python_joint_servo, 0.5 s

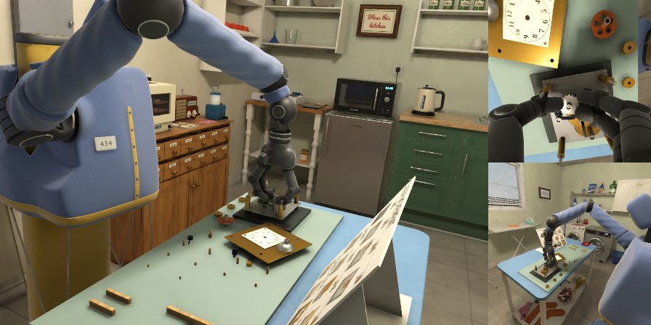R joints 122 5 -108 105 -68 27 17, 631 163 70, 0 0 -100, -99 11 0, 18, tips 0 -21 158, 15 20 160, -15 19 160. Torso joints 454. Base. Camera 1141 -782 472, -53 81 -26, 82 57 8
arm.servo_j([2.132, 0.087, -1.877, 1.841, -1.179, 0.473, 0.299])
arm.gripper.move(0.018)
arm.move_thumb(0.000, -0.021, 0.158)
arm.move_index(0.015, 0.020, 0.160)
arm.move_middle(-0.015, 0.019, 0.160)
torso.move(0.454)
base.move(0.000, 0.000, 0.000)

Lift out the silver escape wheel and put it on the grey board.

arm.servo_j([2.130, 0.088, -1.878, 1.841, -1.178, 0.469, 0.300])
arm.gripper.move(0.008)
arm.move_thumb(0.000, -0.016, 0.158)
arm.move_index(0.015, 0.015, 0.160)
arm.move_middle(-0.015, 0.014, 0.160)
